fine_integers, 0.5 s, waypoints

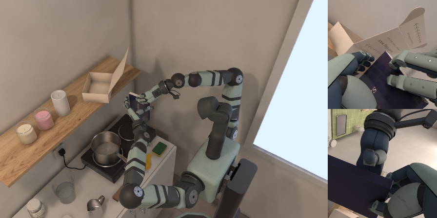R 455 7 1467, 84 7 -55, -7 100 3, 8, tips 10 28 104, 20 47 105, 1 49 105, -9 37 46. L 459 3 1443, 15 -98 14, -99 -15 0, 81, tips 13 30 91, 18 -108 91, 3 -109 93, -11 -109 89. Camera -160 812 2466, 36 -59 -73, -84 -55 4
45537,708,146684,-520,21476,738,767,998,2772,10415,1965,4686,10510,108,4913,10467,-866,3665,4647,45925,287,144308,12114,-10399,13919,8060,1266,2977,9061,1758,-10796,9116,325,-10886,9280,-1065,-10903,8945

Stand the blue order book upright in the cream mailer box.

45474,832,146724,-528,21470,730,0,1798,6272,8615,1625,2753,9535,453,3323,9644,-863,3620,4686,46004,95,144383,12172,-10443,13891,8060,1266,2877,9161,1758,-10696,9216,325,-10686,9480,-1065,-10703,9045
